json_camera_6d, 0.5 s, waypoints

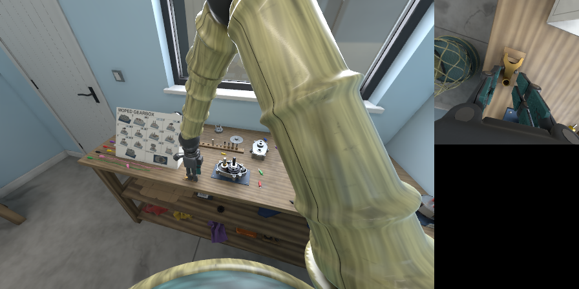R -117 154 744, -1 78 63, 24 -61 76, 35. Base. Camera 618, 0 -79 -62
{"arm": {"position": [-0.117, 0.154, 0.744], "rotation": [-0.971, -0.154, 0.181, 0.238, -0.607, 0.758], "gripper": 0.035}, "base": [0.000, 0.000, 0.000]}

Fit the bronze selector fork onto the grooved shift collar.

{"arm": {"position": [-0.117, 0.153, 0.744], "rotation": [-0.971, -0.154, 0.181, 0.238, -0.607, 0.758], "gripper": 0.000}, "base": [0.000, 0.000, 0.000]}
